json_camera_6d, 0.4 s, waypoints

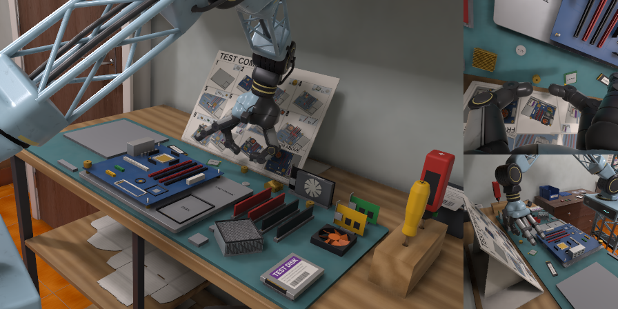R 33 3 1172, -24 86 45, -87 -39 29, 27, tips 0 -26 158, 30 124 157, 0 24 161, -30 125 157. Base. Camera 514, 8 -92 -39
{"arm": {"position": [0.033, 0.003, 1.172], "rotation": [-0.428, 0.318, -0.846, -0.872, -0.392, 0.293], "gripper": 0.027, "thumb": [0.000, -0.026, 0.158], "index": [0.030, 0.124, 0.157], "middle": [0.000, 0.024, 0.161], "ring": [-0.030, 0.125, 0.157]}, "base": [0.000, 0.000, 0.000]}

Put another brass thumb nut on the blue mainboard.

{"arm": {"position": [0.031, 0.041, 1.190], "rotation": [-0.437, 0.329, -0.837, -0.871, -0.387, 0.303], "gripper": 0.027, "thumb": [0.000, -0.026, 0.158], "index": [0.030, 0.124, 0.158], "middle": [0.000, 0.024, 0.161], "ring": [-0.030, 0.125, 0.157]}, "base": [0.000, 0.000, 0.000]}
